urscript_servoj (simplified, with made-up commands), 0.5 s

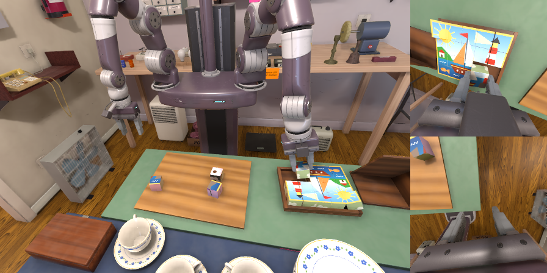R joints 20 12 23 134 0 12 154, 287 -272 901, 0 0 -100, 10 -99 0, 60. L joints 22 29 22 112 -46 18 26, 370 367 860, -2 24 -97, 6 -97 -24, 38. Torso joints 692. Base. Camera 894 202 1357, -78 -22 -59, -20 98 -9
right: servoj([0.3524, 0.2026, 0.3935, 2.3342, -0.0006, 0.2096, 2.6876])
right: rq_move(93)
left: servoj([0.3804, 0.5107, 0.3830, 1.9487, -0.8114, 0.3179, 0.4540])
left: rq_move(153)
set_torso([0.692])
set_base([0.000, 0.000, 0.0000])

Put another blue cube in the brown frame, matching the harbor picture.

right: servoj([0.3512, 0.2038, 0.3932, 2.3328, -0.0029, 0.2107, 2.6912])
left: servoj([0.3828, 0.5295, 0.4374, 1.9035, -0.8800, 0.2952, 0.5284])
left: rq_move(254)
